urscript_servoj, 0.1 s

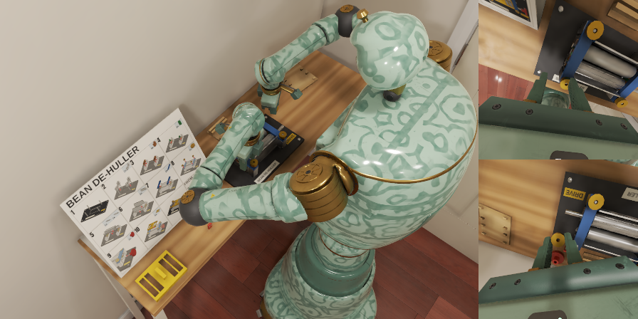R joints 78 24 -95 102 110 -116 -87, 406 -113 125, 1 -22 -98, -43 88 -20, 24. L joints 57 31 -77 117 100 -119 130, 344 99 105, -1 0 -100, 16 -99 0, 40. Torso joints 435. Base. Camera -138 708 1286, 36 -42 -83, -76 -65 0
servoj([1.3651, 0.4199, -1.6607, 1.7813, 1.9214, -2.0237, -1.5167]) # right
rq_move(199) # right
servoj([0.9976, 0.5413, -1.3520, 2.0351, 1.7517, -2.0849, 2.2762]) # left
rq_move(163) # left
set_torso([0.435])
set_base([0.000, 0.000, 0.0000])

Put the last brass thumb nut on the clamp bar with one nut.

servoj([1.3434, 0.3372, -1.6167, 1.6641, 1.9739, -2.0988, -1.8897]) # right
rq_move(210) # right
servoj([1.0189, 0.4898, -1.3889, 2.0085, 1.7414, -2.0668, 2.6265]) # left
set_torso([0.434])
set_base([0.000, 0.000, -0.0004])
